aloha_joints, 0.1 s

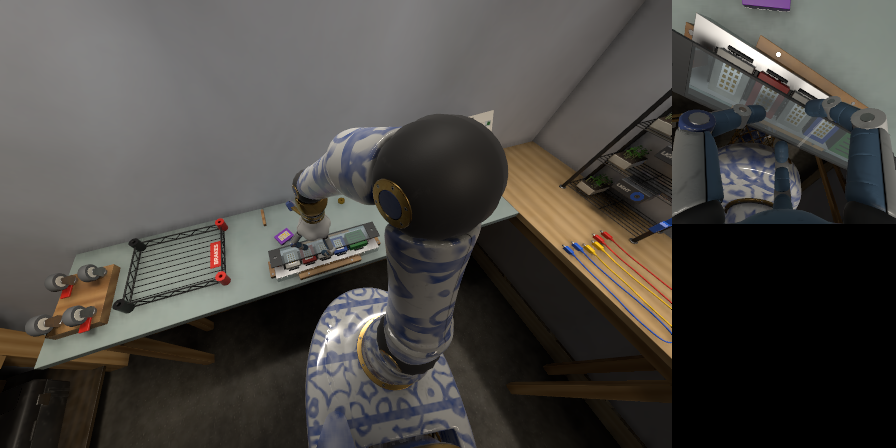R joints -35 8 -10 129 3 42 102, 361 149 83, 1 2 -100, 19 -98 -2, 53, tips 0 -31 139, 33 15 141, -33 15 141. Torso joints 519. Base. Camera 12 140 673, 57 -9 -81, -15 -99 0
[-0.611, 0.145, -0.173, 2.252, 0.060, 0.725, 1.774, 0.37, 0.000, -0.031, 0.139, 0.033, 0.015, 0.141, -0.033, 0.015, 0.141, 0.519, 0.000, 0.000, 0.000]

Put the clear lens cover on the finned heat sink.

[-0.608, 0.170, -0.170, 2.265, 0.068, 0.687, 1.768, 0.27, 0.000, -0.031, 0.140, 0.023, 0.014, 0.138, -0.024, 0.014, 0.138, 0.519, 0.000, 0.000, 0.000]
